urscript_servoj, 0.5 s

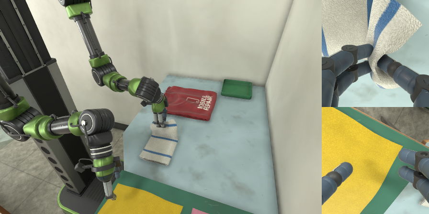R joints -4 -3 113 -35 -89 -123, 472 -253 120, 0 0 -100, -53 85 0, 55, tips 0 -37 145, 12 36 147, -12 36 146. L joints -25 10 94 -41 -112 -74, 511 102 101, 13 -1 -99, -2 100 -1, 1, tips 0 9 144, 12 -10 146, -12 -9 146. Torso joints 698. Base. Camera 768 -481 676, -33 73 -60, 93 37 -6
servoj([-0.0773, -0.0514, 1.9667, -0.6037, -1.5496, -2.1488]) # right
rq_move(144) # right
set_thumb([0.000, -0.037, 0.145]) # right
set_index([0.012, 0.036, 0.147]) # right
set_middle([-0.012, 0.036, 0.146]) # right
servoj([-0.4346, 0.1739, 1.6430, -0.7170, -1.9499, -1.2967]) # left
rq_move(252) # left
set_thumb([0.000, 0.009, 0.144]) # left
set_index([0.012, -0.010, 0.146]) # left
set_middle([-0.012, -0.009, 0.146]) # left
set_torso([0.698])
set_base([0.000, 0.000, 0.0000])

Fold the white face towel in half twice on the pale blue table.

rq_move(143) # right
set_thumb([0.000, -0.036, 0.145]) # right
set_index([0.012, 0.035, 0.147]) # right
set_middle([-0.012, 0.035, 0.146]) # right
servoj([-0.4664, 0.1927, 1.6236, -0.7294, -1.9671, -1.2787]) # left
rq_move(255) # left
set_thumb([0.000, -0.023, 0.123]) # left
set_index([0.012, 0.017, 0.132]) # left
set_middle([-0.012, 0.018, 0.132]) # left
set_base([0.000, 0.000, -0.0002])
